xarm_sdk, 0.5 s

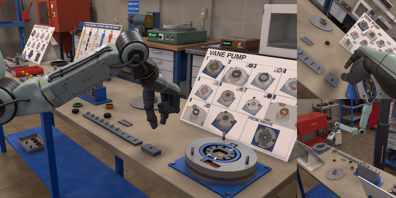R 532 222 99, 0 0 -100, 57 83 0, 8, tips 19 37 149, 21 76 150, 8 52 89, -13 48 80. Base. Camera 622 -575 430, -14 94 -31, 99 15 0
arm.set_servo_cartesian([532.0, 222.1, 98.9, 180.0, 0.3, 145.6])
arm.set_gripper_position(62)
arm.move_thumb(19.3, 36.7, 148.7)
arm.move_index(20.8, 76.1, 150.3)
arm.move_middle(8.3, 52.4, 89.5)
arm.move_ring(-13.4, 48.2, 79.5)
base.move(0.0, 0.0, 0.0)

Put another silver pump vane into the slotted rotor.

arm.set_servo_cartesian([432.9, 288.1, 78.1, 180.1, -0.2, 141.6])
arm.set_gripper_position(67)
arm.move_thumb(19.4, 36.5, 148.7)
arm.move_index(20.7, 76.0, 150.3)
arm.move_middle(8.3, 52.4, 89.6)
arm.move_ring(-13.4, 48.1, 79.6)
